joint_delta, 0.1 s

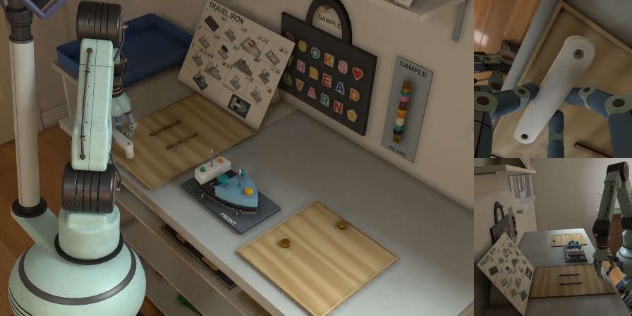R joints -52 20 115 -11 40 60, 255 344 63, 0 0 -100, 100 0 0, 29, tips 0 -26 147, 17 13 144, -15 13 145. Torso joints 245. Base. Camera -560 -1107 1261, 52 58 -62, 75 -66 0

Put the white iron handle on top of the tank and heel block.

R541452530510515449485t500512495i495494497m505492497 B500500500
